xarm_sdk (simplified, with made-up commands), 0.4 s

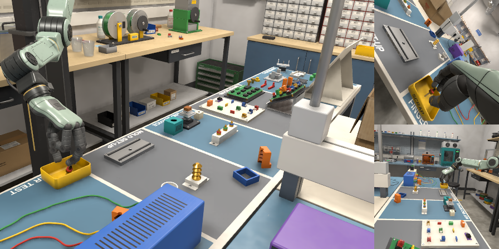R 493 -633 941, 7 -24 -97, 100 5 6, 23, tips 19 35 149, 31 77 150, 9 77 150, -13 48 79. Camera 1037 -1266 1412, -29 86 -41, 94 34 6
arm.set_servo_cartesian([492.8, -632.8, 940.9, 176.4, 14.0, 92.2])
arm.set_gripper_position(167)
arm.move_thumb(19.5, 35.1, 148.8)
arm.move_index(31.0, 76.8, 149.8)
arm.move_middle(8.6, 76.8, 149.8)
arm.move_ring(-13.3, 48.4, 79.1)

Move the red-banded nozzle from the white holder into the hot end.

arm.set_servo_cartesian([523.7, -594.5, 992.4, 176.3, 12.6, 90.2])
arm.set_gripper_position(220)
arm.move_thumb(19.5, 32.1, 148.8)
arm.move_index(31.0, 80.8, 149.7)
arm.move_middle(8.6, 80.8, 149.7)
arm.move_ring(-13.2, 48.5, 79.8)
